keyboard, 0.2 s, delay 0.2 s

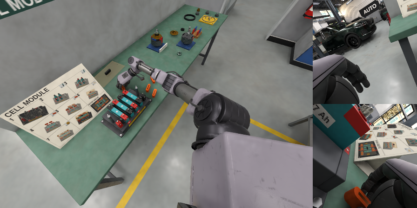R -258 707 575, -38 92 5, -73 -26 -63, 15, tips 15 31 124, 22 61 125, 5 62 124, -11 40 64, -27 38 58. L -121 729 -325, -27 94 19, 95 29 -9, 42, tips 15 -18 124, 23 -75 125, 5 -75 125, -13 -76 122, -34 -76 109. Base. Camera 1527, 0 86 52, 100 0 0

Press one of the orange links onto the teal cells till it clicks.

R> r4 x15 index 0 -1 0 ring 0 0 -1 little 0 0 -2
